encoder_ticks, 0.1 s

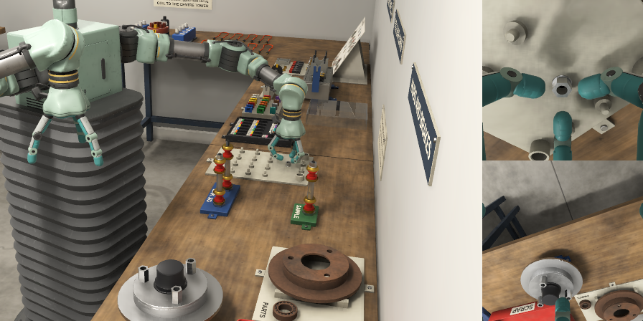R joints 110 70 -84 116 -126 138 120, 382 -368 284, 0 0 -100, 55 84 0, 142, tips 0 -82 147, 71 41 147, -71 41 147. L joints 80 49 -93 69 -120 92 83, 568 404 19, 0 0 -100, 0 100 0, 34, tips 0 24 132, 22 -13 132, -22 -12 132. Torso joints 404. Base. Camera 1246 -1190 776, -43 81 -40, 87 49 3
3297,2839,1088,3369,618,3622,3412,142,0,-82,147,71,41,147,-71,41,147,2954,2601,985,2830,687,3090,2997,34,0,24,132,22,-13,132,-22,-12,132,404,0,0,2048

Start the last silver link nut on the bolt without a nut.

3297,2839,1088,3369,618,3622,3412,142,0,-82,147,71,41,147,-71,41,147,2931,2594,990,2818,687,3067,3005,28,0,22,132,18,-11,131,-18,-11,131,404,0,0,2048
